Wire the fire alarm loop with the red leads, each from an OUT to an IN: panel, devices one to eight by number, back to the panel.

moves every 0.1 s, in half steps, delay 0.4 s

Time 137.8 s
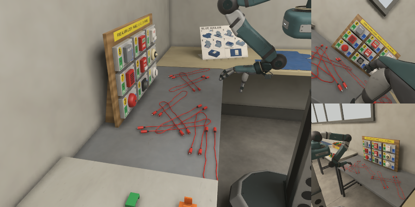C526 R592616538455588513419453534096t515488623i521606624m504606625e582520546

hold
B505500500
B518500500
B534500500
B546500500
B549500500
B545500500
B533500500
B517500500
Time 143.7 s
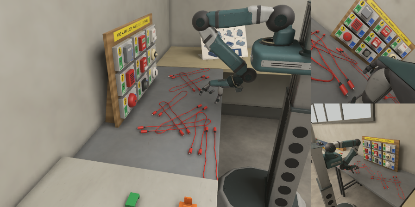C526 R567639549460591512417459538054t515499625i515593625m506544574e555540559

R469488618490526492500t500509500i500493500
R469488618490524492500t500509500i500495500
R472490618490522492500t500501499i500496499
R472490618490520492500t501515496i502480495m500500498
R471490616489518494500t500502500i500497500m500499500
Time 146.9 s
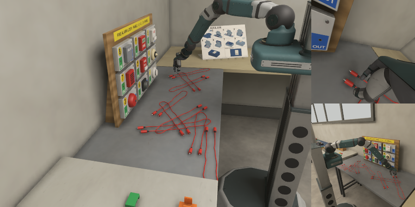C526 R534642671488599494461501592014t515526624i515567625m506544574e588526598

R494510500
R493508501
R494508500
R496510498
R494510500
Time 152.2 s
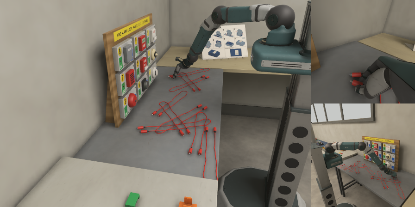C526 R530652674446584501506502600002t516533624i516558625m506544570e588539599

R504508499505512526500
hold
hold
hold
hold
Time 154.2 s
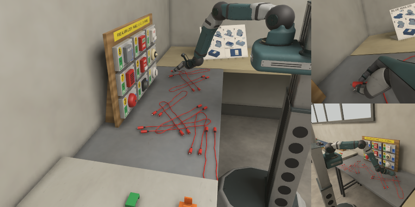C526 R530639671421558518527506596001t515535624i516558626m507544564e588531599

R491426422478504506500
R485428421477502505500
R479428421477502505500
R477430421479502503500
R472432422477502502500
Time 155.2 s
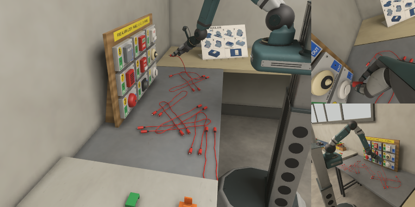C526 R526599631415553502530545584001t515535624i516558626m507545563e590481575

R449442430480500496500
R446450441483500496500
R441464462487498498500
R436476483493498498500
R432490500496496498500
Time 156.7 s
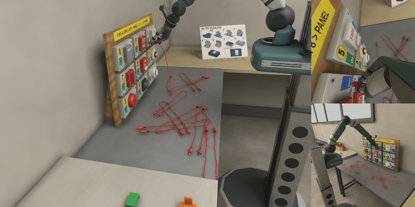C526 R494572604417554485531567567001t515535624i516558626m507545563e588470555

hold
hold
hold
hold
hold
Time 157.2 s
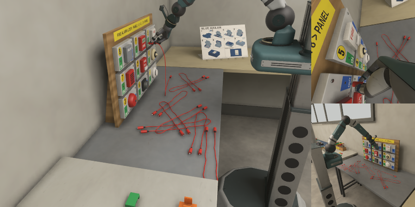C526 R494572604417554485531567567001t515535624i516558626m507545563e588470555

hold
hold
hold
hold
hold
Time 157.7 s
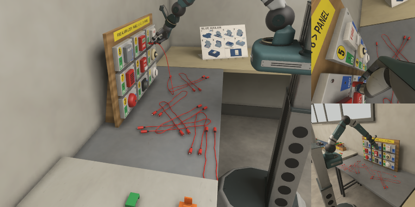C526 R494572604417553485531567567001t515535624i516558626m507545563e588470555

hold
hold
R491500502494504497500
R481498506489508494500
R478500506490506495500
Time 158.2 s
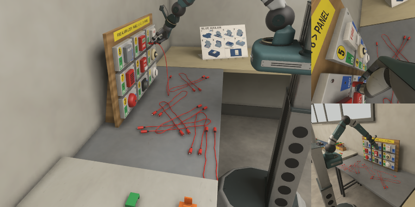C526 R494572604417553485531567567001t515535624i516558626m507545563e588470555

R483500505
R491500502500500500500
R496500501501500501500
R496500501504500507500
R497502500505500512500
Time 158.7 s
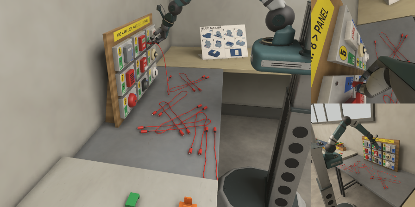C526 R491572605418555485536570562001t515535624i516558626m507545563e586472556

R499500501512492510500
R497498503518482505500
R496496504514480495500
R494496503506486489500
R494498500495500491500
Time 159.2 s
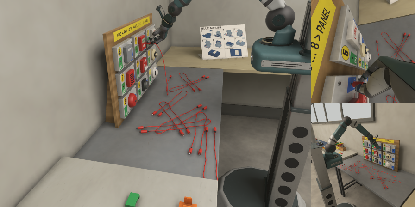C526 R489573605416552487533570563001t515536624i516558626m507545563e585472556

R494500497490510498500
R494504497493514507500
R496506496498512515500
R496504498505502514500
R496500501511492509500
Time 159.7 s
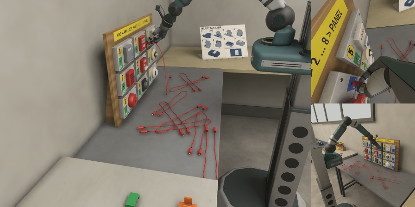C526 R489572605419556481528564572001t515536624i516558626m507545563e585473556

R494498503510488499500
R493496504505488490500
R491496502499496493500
R493500501493504498500
R493500498494506500500
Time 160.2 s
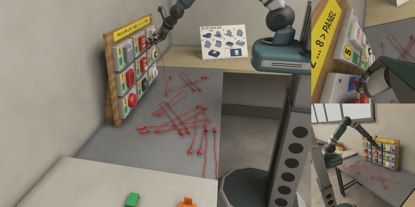C526 R489573605414549486526566570001t515536624i516558626m507545563e585472556

hold
hold
hold
R497500500t501507498i501493498
R499500499t501500500i500499500
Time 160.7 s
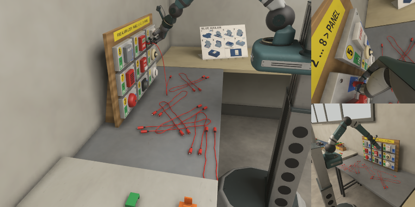C526 R488572605416552484527565571001t515536624i516558626m507545563e585473556

Rt500498500i500502500
R499502499t500496500i500504500
R504506496503500503500t500494500i499506499m500500502
R513510494503502506500m500501504
R517508492501502507500t500497500i499502499m500500505
R519506494503502506500m500497505
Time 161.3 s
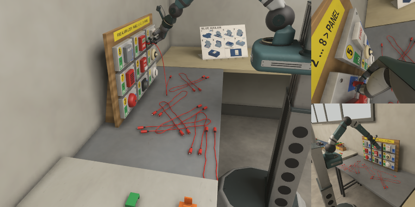C526 R488572605416552484527565571003t515534624i515560626m507545563e585473556

R513504496503502506500i500499500m500497505
R509502498m500500505
hold
Ri500499500m500500502
Rm499500502
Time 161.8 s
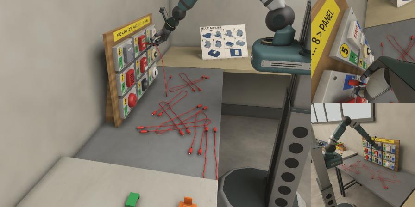C526 R491574604414549485525565572011t515529624i515565625m507545568e586471556

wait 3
R497502500t500505500i500495500
hold
R500500500i501495500
Rt500501500i500498500
Rt501505499i501494499m500500499
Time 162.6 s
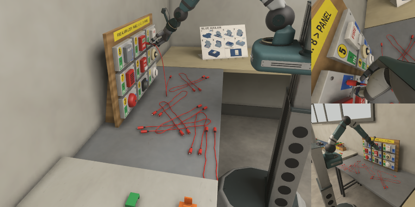C526 R492574604413547486524565572010t515529624i515565625m506543574e587471555

Rt500502500i500498500m501500500
Rt501504499i501495499m500500499
R497496500t501508497i501492497m500500497
R494494503t501514495i502486494
R490494504t501511496i502488495m500500497
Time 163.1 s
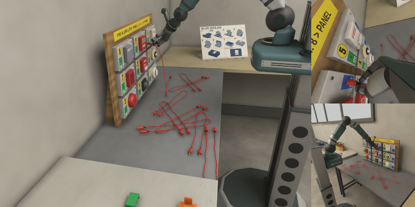C526 R492574604413547486524565572000t515535624i516557625m506544574e587471555

R487494504t501512496i502487495m500500497
R481494503500500503500m500500497
R479496503m500500497
R477498505t503512496m500500497
R480498505
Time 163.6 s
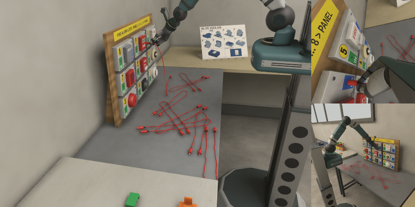C526 R492574604413548486524565572000t514538623i516555624m506544571e587471555

R480496505m500500497
hold
Rm500500497
hold
hold
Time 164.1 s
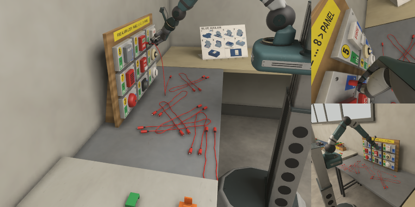C526 R490573604413547486524566571000t513538623i516555625m506544567e586472556

R486498502
R493498501501500501500
R499500499
R503500497m500501499
R503500497t502507498i501492497m500500502
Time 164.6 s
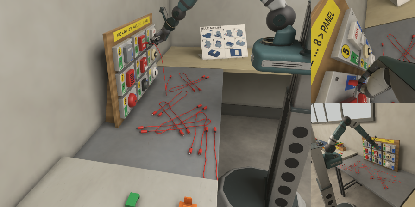C526 R490573604413547486524566571000t513538623i516555625m506544563e586472556

Rt501497500i500502499m500500504
Rt501491501i499509501m500500507
Rt501490501i499510501m500499505
Rt500492501i499509501m500500503
Rt500497500i500504500m500500502
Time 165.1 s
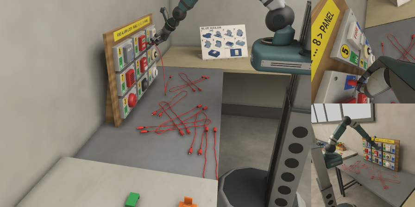C526 R491573604413547486524565572000t514538623i516555625m506544564e586471555

Ri500501500m500500502
Rm500500502
Rm500500502
Rm500500502
hold
Rm500500501
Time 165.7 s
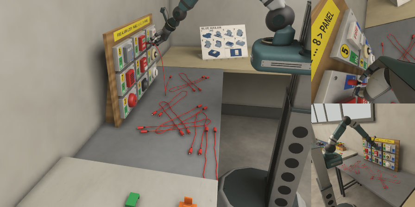C526 R491573604413547486524565572011t515528624i515566625m506544572e586471555

R503498500
R518492502500502500500
R537486502500504500500
R551482497500506500500
R561482490
R573486485501504499500
R580490484503502497500
R571496495509494495500
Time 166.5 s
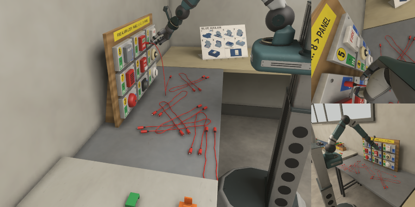C526 R496571604412547488525565571011t515528624i515566625m507544574e589469555

R553504511519484491500
R531516534529472484500
R516524550538462479500
R507526558542458475500
R503526562545454472500
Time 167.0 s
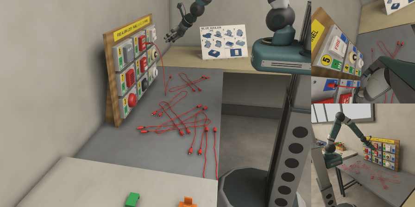C526 R515569601414550490526561575011t515528624i515566625m507544574e601461550

R503528562545454469500
R504530561545454469500
R504530561547452468500
R503530560545452467500
R503534560545454467500
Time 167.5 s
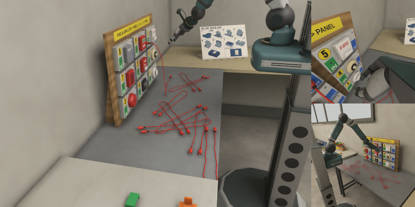C526 R519576615433573483502524597011t515528624i515566625m507544574e599464557

R503540557547454465500
R503548554547454465500
R502556552544456465500
R502566552544456465500
R502576552544456462500
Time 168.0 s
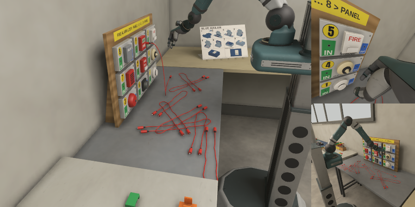C526 R521585630462592494465491593011t515528624i515566625m507544574e594472568

R503586551543458464500
R504592548543460464500
R504598548543460464500
R504600548543462464500
R505600547541464465500
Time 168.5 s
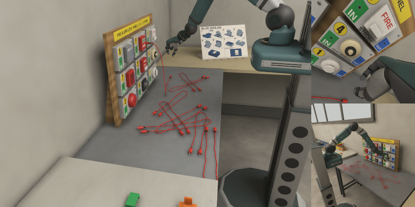C526 R522604648494596529421478557011t515528624i515566625m507544574e587487579

R507596543538468468500
R504584537527478476500
R502568528518486484500
R501540516
R501512504
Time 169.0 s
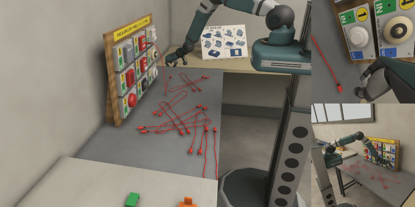C526 R524630662507577563402494519011t515528624i515566625m507544574e581512589

R501500499500500500500
hold
hold
hold
R494516517t500498501i500501500
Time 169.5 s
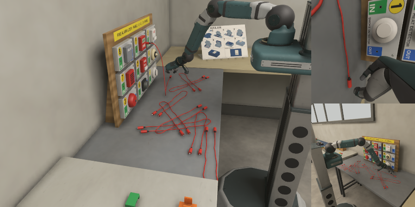C526 R525642668509569572401502510011t515528624i515566625m507544574e580529593

R487534531500502500500i500502500
R490540528t500498500
R494534517
R495528507
R499522501
R499512499
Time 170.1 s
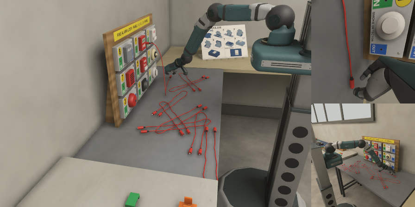C526 R523647672509569572401503511014t515527625i516567625m507544574e580534593

hold
hold
R500502500
Rt500505500i500495500
hold
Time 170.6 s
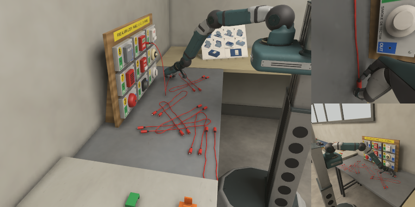C526 R523652674509569572401502511014t515526624i515567625m507544574e581543593

Ri500495500
Rt500504500i501494500
Ri501494500
Rt500503500i501493499
Rt500504500i501492499
hold
Rt500503499i501495498
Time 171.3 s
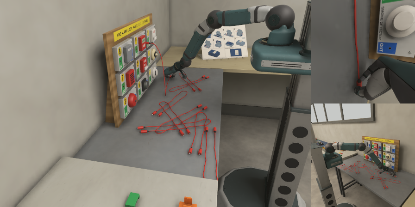C526 R522652673509569572401502511008t515531624i515564626m507544574e581543593

Rt501508497i502490496m500500498
Rt502514495i503484494m500500497
Rt502515495m500500497
Rm500500497
Rt501514495m500500497
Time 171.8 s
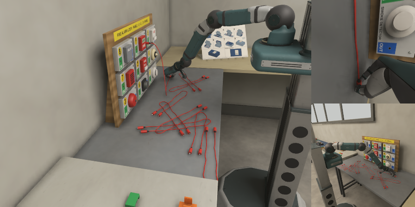C526 R522652673509569572401502511003t515533625i516559626m507544574e581543593

Rm500500497
Rm500500497
hold
R500500500m500500497
R500486500
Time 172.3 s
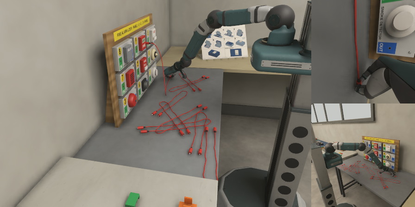C526 R522652674509569572401502511001t515535624i516558626m507544570e581543593

R500468500t502513496m500500497
R501448499t502508498i501490497
R502442493502498496500t501505499i500494498m500501498
R505448476505490487500m500501500
R510460458508482479500
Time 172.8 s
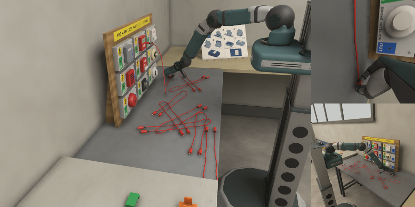C526 R522652673509569572401502511001t515535624i516558626m507544566e581542593

R512466445510476472500t501507498m500500501
R514470441510472469500t501508498i501492498
R514474438510470469500t502510497i502491497m500500499
R514476438510468469500t502511496i502489496
R510478440511468471500t502512496i502488495
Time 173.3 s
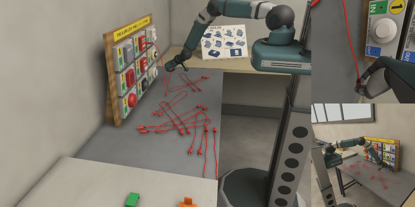C526 R523639670509566574400508505003t515534624i516558626m507545563e580525592

R507480442510468472500t502513496i502487495
R503484443510466472500t501511497i501489497
R498486445510466472500t502512496i502488496
R492490447510466475500t502511497i502489496
R488496449510464475500t501506498i501493497
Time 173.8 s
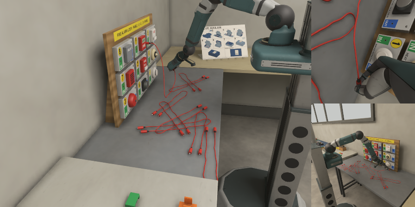C526 R526631653504556583409536480002t516534624i516558625m507545563e578510586

R482500451510464475500t501505498i501495498
R479502454511464476500m500500501
R477504454509462478500
R474506454509462478500t500506499
R471506456508462479500
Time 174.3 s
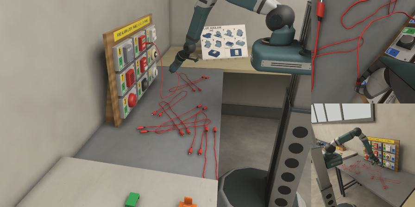C526 R525627637488547587434562457002t516534624i516558625m507545563e576502579

R471508459509464481500i500493498m500499501
R468510465509466483500i501494499
R462512473506472486500
R454518488503480492500i501494498
R446524500503486494500
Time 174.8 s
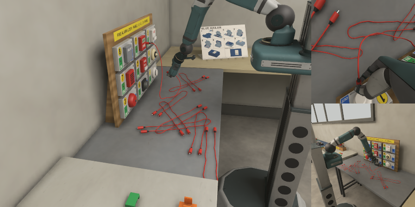C526 R517628624467544583467577446003t516534624i516558625m507545564e572501573

R442526510500492497500
R444524513500496500500
R466514507t501506498i501493498
R487504501i501494498
hold
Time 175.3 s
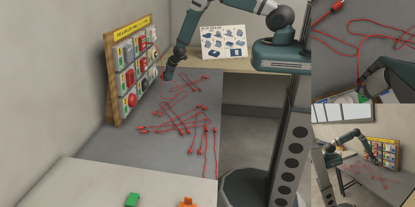C526 R506632619453544576489583445002t516534624i516558626m507544565e567507570

hold
hold
hold
hold
hold
